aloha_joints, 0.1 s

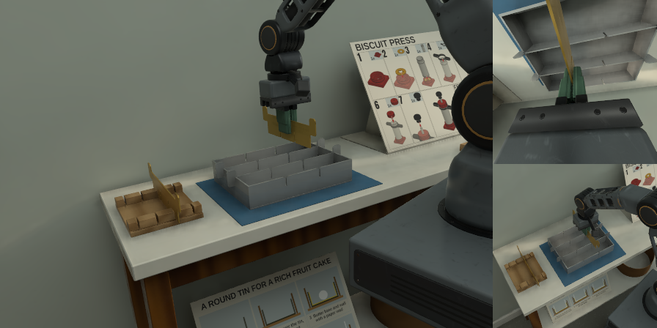R joints 2 23 106 1 53 13, 493 -15 123, -3 2 -100, 27 96 1, 1. Torso joints 500. Base. Camera -149 638 374, 73 -60 -34, -66 -75 -8
[0.040, 0.409, 1.851, 0.020, 0.918, 0.219, 0.01, 0.500, 0.000, 0.000, 0.000]

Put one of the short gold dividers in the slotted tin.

[0.075, 0.442, 1.874, 0.018, 0.874, 0.184, 0.00, 0.500, 0.000, 0.000, 0.000]
